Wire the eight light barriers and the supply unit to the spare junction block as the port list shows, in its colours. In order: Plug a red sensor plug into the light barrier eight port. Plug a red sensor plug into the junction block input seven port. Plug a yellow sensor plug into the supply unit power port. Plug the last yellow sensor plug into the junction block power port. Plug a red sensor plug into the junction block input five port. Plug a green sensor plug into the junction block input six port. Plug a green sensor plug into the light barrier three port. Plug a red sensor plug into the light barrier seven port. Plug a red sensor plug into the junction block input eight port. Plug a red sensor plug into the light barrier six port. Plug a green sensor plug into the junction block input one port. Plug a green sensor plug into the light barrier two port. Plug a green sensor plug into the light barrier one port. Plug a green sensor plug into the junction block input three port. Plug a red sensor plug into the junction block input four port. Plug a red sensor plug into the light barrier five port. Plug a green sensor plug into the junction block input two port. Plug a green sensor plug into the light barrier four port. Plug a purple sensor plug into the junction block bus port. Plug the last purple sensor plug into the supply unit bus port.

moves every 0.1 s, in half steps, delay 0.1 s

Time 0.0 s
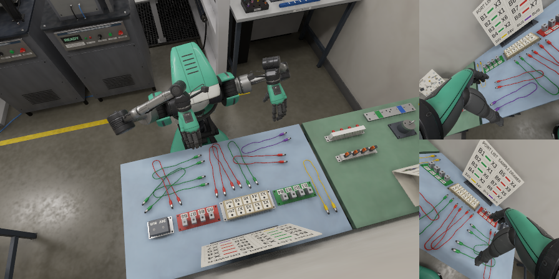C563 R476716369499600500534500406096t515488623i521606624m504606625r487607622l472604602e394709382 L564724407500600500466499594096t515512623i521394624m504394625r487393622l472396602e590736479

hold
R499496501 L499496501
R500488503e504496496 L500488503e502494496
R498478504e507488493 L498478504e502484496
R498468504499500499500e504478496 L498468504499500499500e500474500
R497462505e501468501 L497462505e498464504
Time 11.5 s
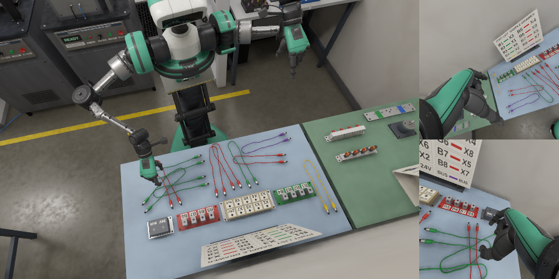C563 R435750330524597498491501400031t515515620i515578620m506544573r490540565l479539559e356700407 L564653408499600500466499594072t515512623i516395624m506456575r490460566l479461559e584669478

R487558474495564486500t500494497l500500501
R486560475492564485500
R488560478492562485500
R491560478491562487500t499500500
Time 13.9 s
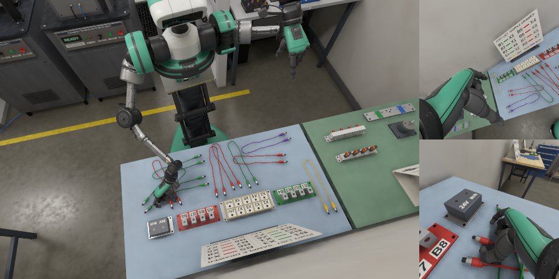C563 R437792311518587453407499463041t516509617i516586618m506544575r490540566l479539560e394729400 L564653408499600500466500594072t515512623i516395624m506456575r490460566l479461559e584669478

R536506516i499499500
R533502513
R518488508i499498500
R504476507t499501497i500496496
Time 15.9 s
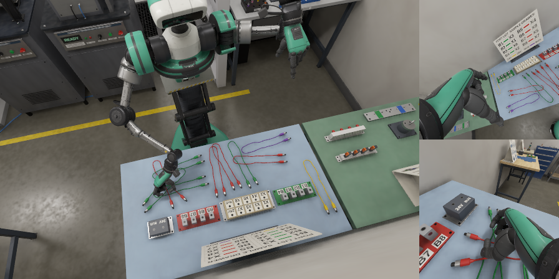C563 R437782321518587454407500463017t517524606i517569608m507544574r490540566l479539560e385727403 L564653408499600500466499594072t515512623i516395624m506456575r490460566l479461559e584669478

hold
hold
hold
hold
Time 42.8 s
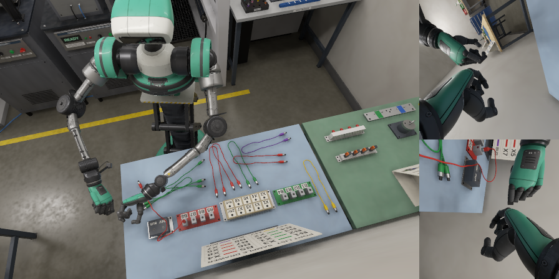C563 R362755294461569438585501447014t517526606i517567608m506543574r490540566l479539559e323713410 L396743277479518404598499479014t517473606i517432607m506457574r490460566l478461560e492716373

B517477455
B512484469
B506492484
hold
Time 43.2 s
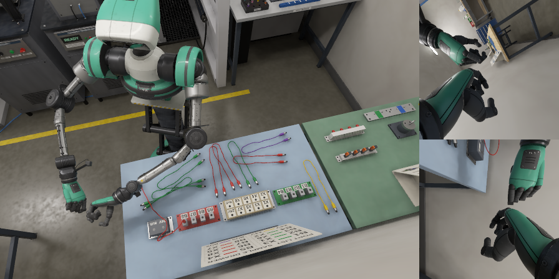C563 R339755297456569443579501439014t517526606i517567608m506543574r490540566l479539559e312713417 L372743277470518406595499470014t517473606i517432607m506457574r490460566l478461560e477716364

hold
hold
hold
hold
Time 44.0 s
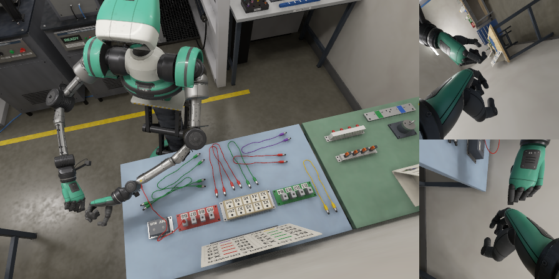C563 R340754297455568442579501439014t517526606i517567608m506543574r490540566l479539559e312713416 L373742278470518406595500470014t517473606i517432607m506457574r490460566l478461560e477716363

L509500513514486498500t500502500i500498500
L517500525526474496500
L525502537539462495500
L536508549550454496500
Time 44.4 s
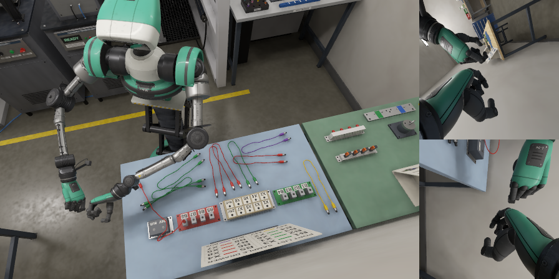C563 R340754297455568442579501439014t517526606i517567608m506543574r490540566l479539559e312713416 L377743283487534407599501486017t517475606i517430607m506457574r490460566l478461560e481710361

L541512555558452499500
L541516558559454503500
L541520555559458506500
L540524553560462510500
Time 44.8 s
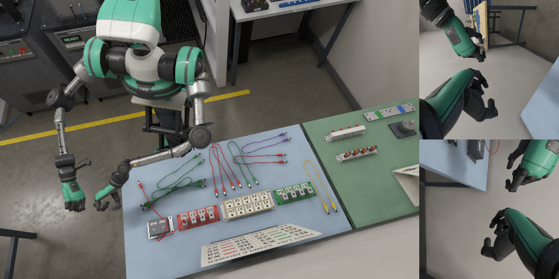C563 R340754297455568442579501439014t517526606i517567608m506543574r490540566l479539559e312713416 L386748295513569428598502519017t517475606i517430607m506457574r490460566l478461560e484707360

L540526550559464515500
L540530550559468517500
L538536549557474522500
L536540549557478524500
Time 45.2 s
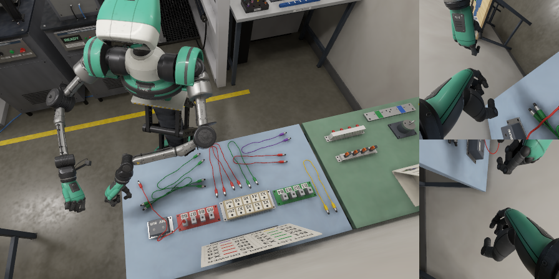C563 R340754297455568442579501439014t517526606i517567608m506543574r490540566l479539559e312713416 L394756307514593465591501540017t517475606i517430607m506457574r490460566l478461560e489710362

L534544544555482526500
L532550541554486527500
L529556538552490528500
L522560534552496528500
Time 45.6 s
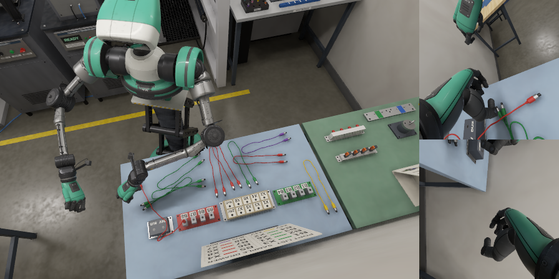C563 R340754297455568442579501439014t517526606i517567608m506543574r490540566l479539559e312713416 L400766318498600504587500550017t517475606i517430607m506457574r490460566l478461560e497716367

L517562531549500528500
L511560525545502527500
L508556517540502523500
L504540510530502516500
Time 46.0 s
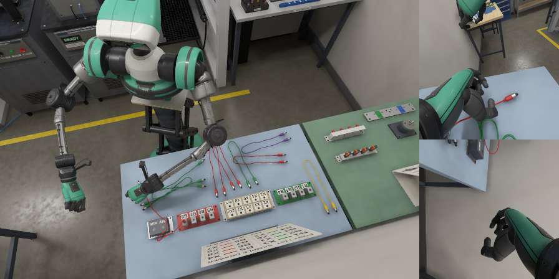C563 R340754297455568442579501439014t517526606i517567608m506543574r490540566l479539559e312713416 L402778324479591535587500549017t517475606i517430607m506457574r490460566l478461560e497723371

L501526507519504510500
L498512504510502505500
hold
hold
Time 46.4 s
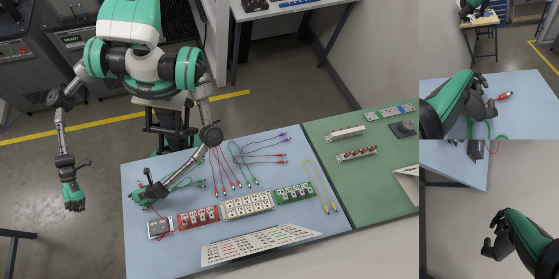C563 R340754297455568442579501439014t517526606i517567608m506543574r490540566l479539559e312713416 L402781325476586544588500548017t517475606i517430607m506457574r490460566l478461560e494725372

hold
hold
L497506508
L493512517500498500500
L487524528500494500500
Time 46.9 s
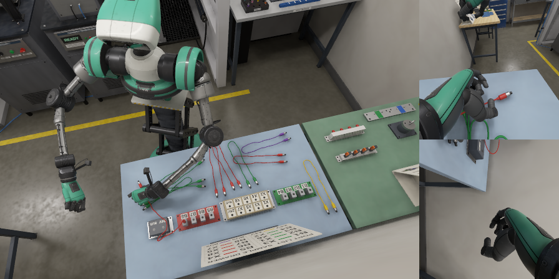C563 R340754297455568442579501439014t517526606i517567608m506543574r490540566l479539559e312713416 L401783327476587544587500549017t517475606i517430607m506457574r490460566l478461560e494726373

L483532534499490501500
L481536536500492500500e506514513
L486536529500494500500e501510510
L492534515
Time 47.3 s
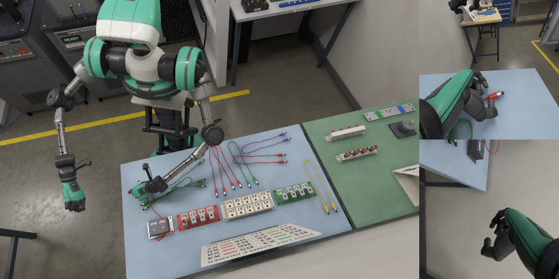C563 R340754297455568442579501439014t517526606i517567608m506543574r490540566l479539559e312713416 L398790333473587542585500553017t517475606i517430607m506457574r490460566l478461560e495728375

L497530508
L499522501
L499514501
hold
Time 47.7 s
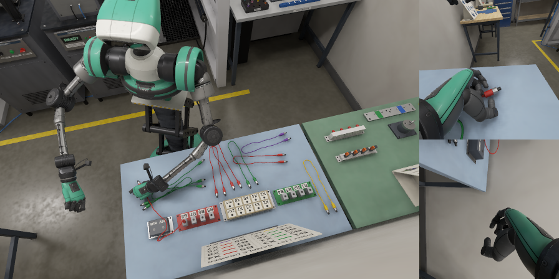C563 R340754297455568442579501439014t517526606i517567608m506543574r490540566l479539559e312713416 L397794334473586542584500554017t518475606i518430607m506457574r490460566l478461560e493730377

L501506501t498500501i499500501
Lt499498501i500502501
Lt499495501i500504501
Li500505500
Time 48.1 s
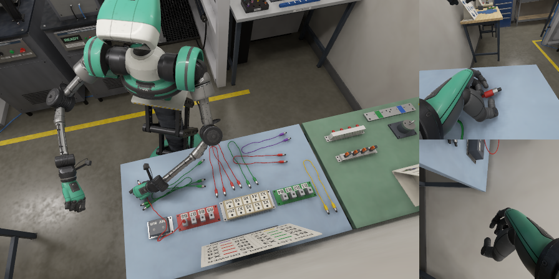C563 R340754297455568442579501439014t517526606i517567608m506543574r490540566l479539559e312713416 L397794334473587542584500554015t518474606i517432608m506457574r490460566l478461560e493730377

Li500505500
Li500505500
Li501504500
Lt499498500i501504500
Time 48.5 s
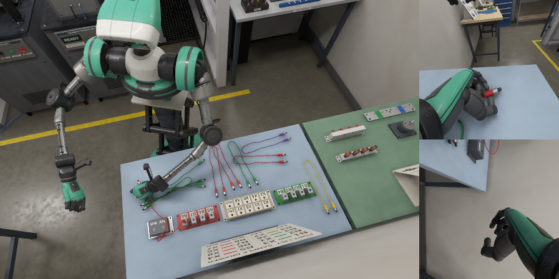C563 R340754297455568442579501439014t517526606i517567608m506543574r490540566l479539559e312713416 L397794334473587542584500554009t519471606i518438607m506457574r490460566l478461560e493730377

Lt499497500i500504500
Lt499496500i500504500
Lt499496501i500504501
Lt499499500i500501500
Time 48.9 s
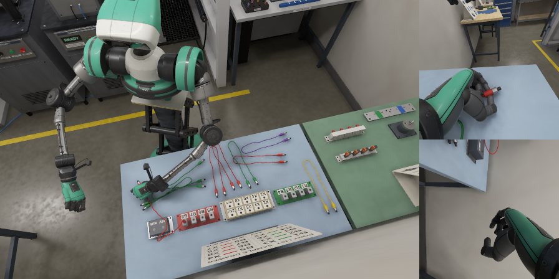C563 R340754297455568442579501439014t517526606i517567608m506543574r490540566l479539559e312713416 L397794334473587542584500554004t519468606i518441608m506457574r490460566l478461560e493730377

Lt499493497i501506497m500500498r500500498l501500498
Lt500488494i502511494m500500497r500500497
Lt500486494i502512494m500500497l501500497
Lm500500497r500500497
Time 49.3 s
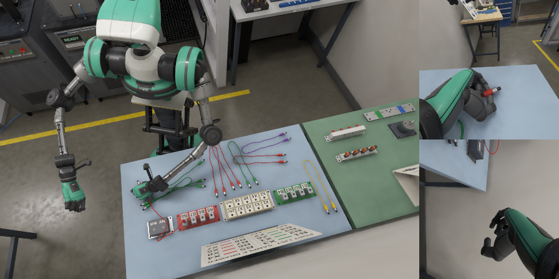C563 R340754297455568442579501439014t517526606i517567608m506543574r490540566l479539559e312713416 L397794334473587542584500554002t518466605i518443607m506457571r490460564l479461558e493730377

Li502512494m500500497r500500497l501500497
Lm500500497r500500497
Lm500500497r500500497l500500498
Lm500500497r500500497l500500498
hold
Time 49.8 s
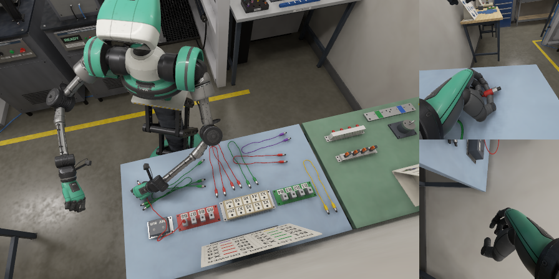C563 R340754297455568442579501439014t517526606i517567608m506543574r490540566l479539559e312713416 L397794334473587542584501554002t518466606i519442607m506457566r491460559l479461554e493730377

Lm500500497r500499498l500499498
hold
L501504501
L501502501m500499499r499499499l500499499
L501496501
L503486500
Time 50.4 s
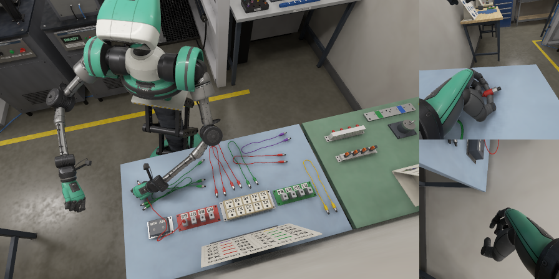C563 R340754297455568442579501439014t517526606i517567608m506543574r490540566l479539559e312713416 L397794334473587542584500554002t518466606i519442607m506456563r490459557l479459552e493730377

L501472499t501490495i502511495m500499499r500499499l500499499
L501458499t501494497i501507497
L499450501t501495498i501506497r500499499
L500456500
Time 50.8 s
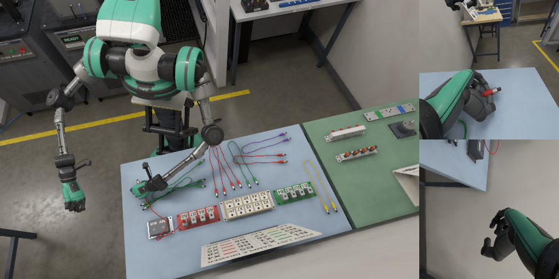C563 R340754297455568442579501439014t517526606i517567608m506543574r490540566l479539559e312713416 L397788334473587542584500554003t518466606i518442608m506455562r490458556l478458551e496728375

L500468500r500499500
L500484500
L500494500
hold
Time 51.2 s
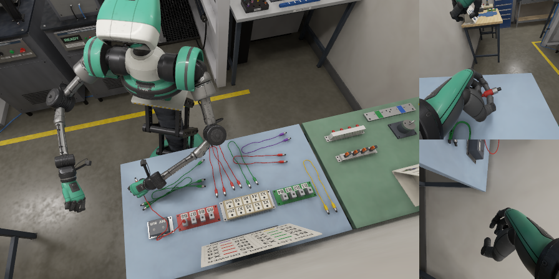C563 R340754297455568442579501439014t517526606i517567608m506543574r490540566l479539559e312713416 L397782334473587542584500554003t518467606i518442608m506455562r490457556l478458551e498726375

hold
hold
R513496502500496500500 L507490499
R531492505499492501500 L517478498497500500500
R560488510496486501500 L536462492495500497500
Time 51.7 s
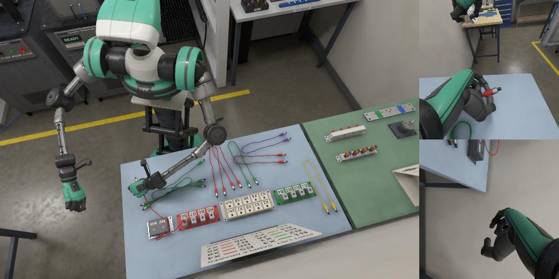C563 R343753297457568441581501441014t517526606i517567608m506543574r490540566l479539559e312713416 L399780334473587541584500554003t518467606i518442608m506455562r490457556l478458551e499726375

R587486513494480503500 L554452489492502494500
R610486517494474503500 L577446484488504492500t501494497i502507496e564460502
R621490518493470504500 L595448480486504491500t501492496i502508495e572454508
R629492519493470504500 L606456478485504489500t501491496i502510495
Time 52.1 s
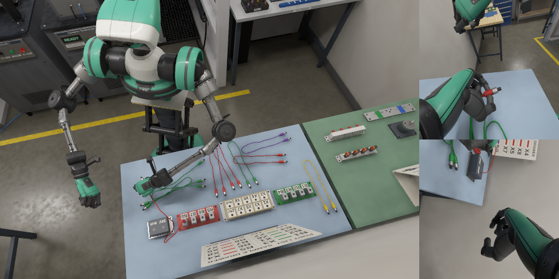C563 R364751300466564431590500456014t517526606i517567608m506543574r490540566l479539559e315715414 L414770331478591534585500553003t518466606i519442608m506455562r490457556l478458551e512718376

R631496520494470503500 L610464476484504491500t501490495i501511494
R629498519493468501500 L613472477481504488500t501488494i501512493
R628500520493468501500 L613476477480504486500t501487494i502512493
R628498520493470501500 L615478475477504486500
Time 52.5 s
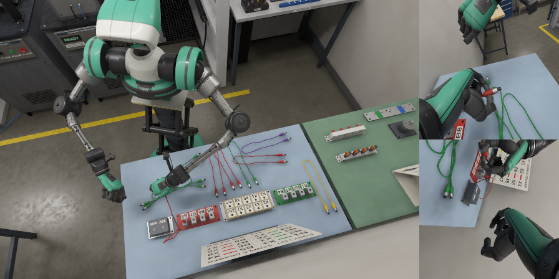C563 R392750304482560422597500477014t517526606i517567608m506543574r490540566l479539559e321719409 L437764325487597521586501550003t518466606i518442608m506455562r490457556l478458551e526710382

R629500519493470501500 L615484475475504484500
R629502519492468500500 L616488474473504484500
R631502520492468500500 L616490474471504483500
R629500521492468500500 L616492474470504481500t501489495i502511494
